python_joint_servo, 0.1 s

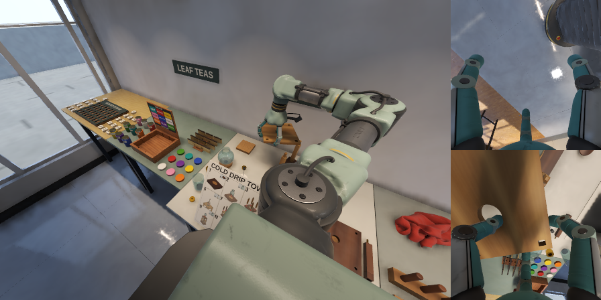R joints 84 112 -87 97 124 -105 -56, 197 -674 243, -1 -2 -100, 27 96 -3, 79, tips 0 -49 146, 41 24 146, -40 24 147. L joints 110 26 68 127 33 109 79, 95 538 374, 0 0 -100, 0 -100 0, 142, tips 0 82 147, 71 -41 147, -71 -41 147. Torso joints 416. Base. Head -57 43. Camera 68 -71 696, 40 -61 -69, -84 -55 0
right.servo_j([1.472, 1.946, -1.522, 1.688, 2.157, -1.840, -0.974])
right.gripper.move(0.079)
right.move_thumb(0.000, -0.049, 0.146)
right.move_index(0.041, 0.024, 0.146)
right.move_middle(-0.040, 0.024, 0.147)
left.servo_j([1.918, 0.445, 1.181, 2.210, 0.571, 1.902, 1.384])
left.gripper.move(0.142)
left.move_thumb(0.000, 0.082, 0.147)
left.move_index(0.071, -0.041, 0.147)
left.move_middle(-0.071, -0.041, 0.147)
torso.move(0.416)
base.move(0.000, 0.000, 0.000)
head.move(-0.990, 0.755)

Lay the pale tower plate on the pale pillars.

right.servo_j([1.400, 2.096, -1.516, 1.761, 2.163, -1.782, -0.581])
right.gripper.move(0.064)
right.move_thumb(0.000, -0.028, 0.143)
right.move_index(0.016, 0.008, 0.139)
right.move_middle(-0.015, 0.009, 0.140)
left.servo_j([1.916, 0.445, 1.183, 2.210, 0.573, 1.903, 1.385])
